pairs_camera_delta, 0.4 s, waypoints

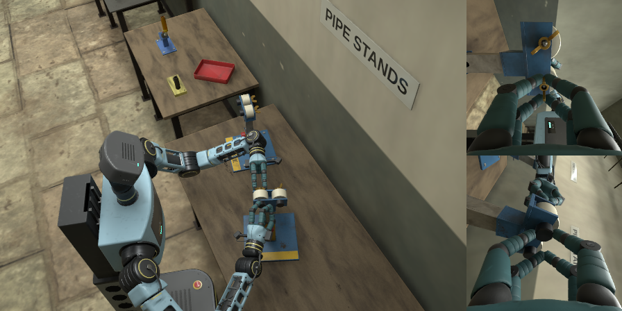R 112 179 1538, 28 -84 47, -48 -55 -68, 21, tips 19 -19 130, 19 19 131, -19 5 126, -19 -5 126. L 97 111 1604, 3 77 -63, -6 -63 -77, 0, tips 19 6 130, 19 -7 131, -19 -6 130, -19 7 130. Base. Camera 2375, -8 -63 -77

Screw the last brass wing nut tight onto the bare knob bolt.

R: position x=+0 y=+5 z=+13 rotation rx=-1.7 ry=-41.2 rz=+33.9 grip=-15 thumb thumb_x=+0 thumb_y=+31 thumb_z=-16 index index_x=+0 index_y=-44 index_z=-31 middle middle_x=+0 middle_y=-27 middle_z=-19 ring ring_x=+0 ring_y=+27 ring_z=-19 | L: position x=+1 y=+3 z=-3 rotation rx=+1.5 ry=+33.4 rz=-27.6 thumb thumb_x=+0 thumb_y=-26 thumb_z=-16 index index_x=+0 index_y=+40 index_z=-34 middle middle_x=+0 middle_y=+38 middle_z=-35 ring ring_x=+0 ring_y=-39 ring_z=-34 | base forward=+0 left=+0 turn_left=+0.0
